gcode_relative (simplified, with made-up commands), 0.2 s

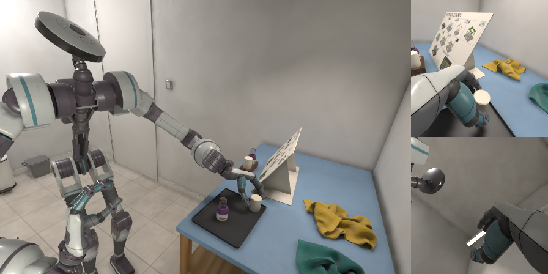R 566 -124 226, 1 94 34, 2 -34 94, 59, tips 21 18 153, 30 97 155, 6 98 155. L 794 399 49, 64 -11 -76, -18 -98 -1, 63, tips 22 -16 153, 30 -100 155, 6 -100 154. Camera 1123 -333 640, -61 70 -37, 74 67 5

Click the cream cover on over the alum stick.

T1 G91 G1 X0.0 Y-0.1 Z0.0 A0.0 B0.0 C0.0 S58.7
T2 G91 G1 X2.7 Y-1.2 Z-2.4 A0.0 B0.0 C0.0 S63.7
